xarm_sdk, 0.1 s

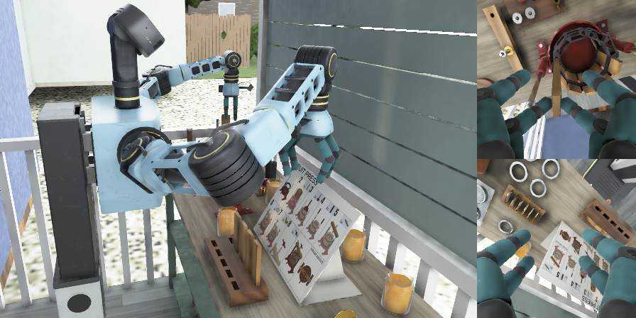R 388 -332 435, 0 0 -100, -62 79 0, 57, tips 19 -37 131, 19 37 132, -19 36 131, -19 -36 131. L 490 501 353, 0 0 -100, -32 -95 0, 57, tips 19 37 131, 19 -37 131, -19 -12 130, -19 12 130. Base. Camera -13 -1027 742, 31 89 -34, 94 -33 2
right.set_servo_cartesian([388.2, -331.5, 434.9, -179.9, 0.0, -141.8])
right.set_gripper_position(435)
right.move_thumb(18.6, -36.6, 131.2)
right.move_index(18.6, 36.8, 131.5)
right.move_middle(-18.6, 36.0, 130.9)
right.move_ring(-18.6, -36.2, 130.7)
left.set_servo_cartesian([490.1, 500.9, 353.3, -179.8, -0.2, -18.6])
left.set_gripper_position(434)
left.move_thumb(18.6, 36.6, 131.2)
left.move_index(18.6, -36.7, 130.9)
left.move_middle(-18.6, -12.1, 129.6)
left.move_ring(-18.6, 12.1, 129.6)
base.move(0.0, 0.0, 0.0)

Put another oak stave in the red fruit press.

right.set_servo_cartesian([388.6, -331.5, 434.8, -180.0, 0.1, -141.8])
right.set_gripper_position(432)
right.move_thumb(18.6, -36.4, 131.2)
right.move_index(18.6, 36.9, 131.5)
right.move_middle(-18.6, 36.3, 130.9)
right.move_ring(-18.6, -36.6, 130.7)
left.set_servo_cartesian([490.6, 501.0, 349.5, -179.9, -0.2, -18.6])
left.set_gripper_position(437)
left.move_thumb(18.6, 36.8, 131.2)
left.move_index(18.6, -36.8, 130.7)
left.move_middle(-18.6, -6.5, 127.6)
left.move_ring(-18.6, 6.5, 127.6)
base.move(0.1, -0.2, 0.0)
